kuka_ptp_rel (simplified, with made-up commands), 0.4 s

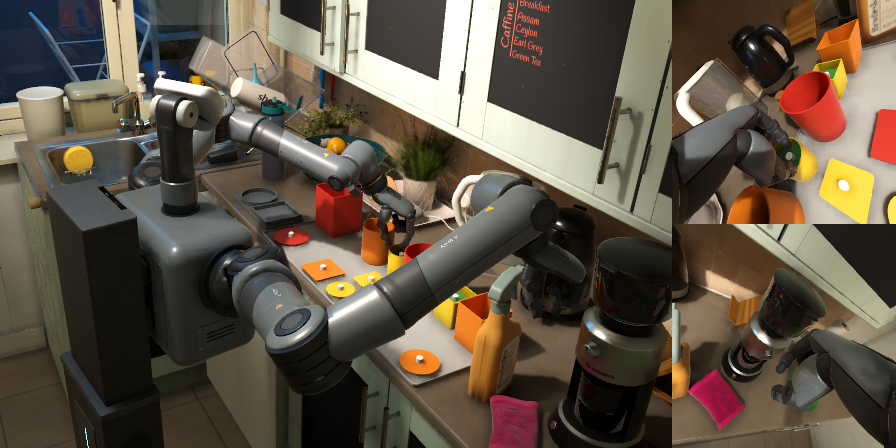R joints 102 132 -80 99 -89 81 -158, 402 -552 1215, 0 0 -100, 82 -57 0, 8, tips 17 29 123, 25 63 125, 6 44 75, -13 41 66. L joints 94 60 -90 108 83 -42 30, 610 23 1016, 0 0 -100, -71 70 0, 8, tips 17 -29 123, 25 -64 125, 6 -43 74, -13 -40 67. Torso joints 636. Base. Camera -444 -1088 1826, 55 70 -45, 80 -60 4

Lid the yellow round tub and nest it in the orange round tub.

R: PTP_REL {A1 -0.03, A2 -0.17, A3 -0.06, A4 -0.28, A5 0.02, A6 -0.03, A7 -0.11}
R: GRIP(7.6)
L: PTP_REL {A1 -1.20, A2 8.50, A3 -1.83, A4 15.14, A5 -4.73, A6 2.47, A7 1.16}
L: GRIP(8.3)
